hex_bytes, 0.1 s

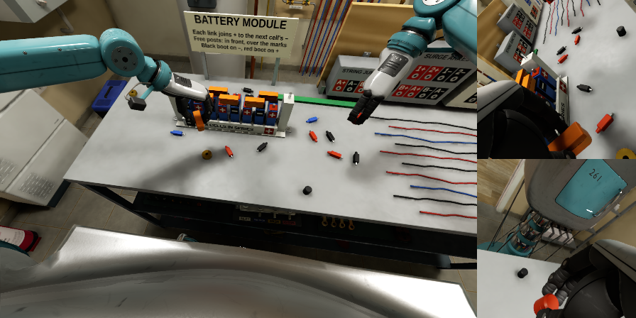R 299 336 327, 0 100 -1, -72 -1 -69, 13, tips 16 32 124, 24 61 125, 7 60 125. L -112 390 365, 0 100 0, -95 0 -32, 15, tips 15 -32 124, 24 -61 125, 6 -61 125. Base. Camera 539, 0 86 51, 100 0 0

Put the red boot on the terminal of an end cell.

800800800800800800FFF8008008008008008008008008007B16C27907FC7F75FEFEA800800800800800800800800800800800800
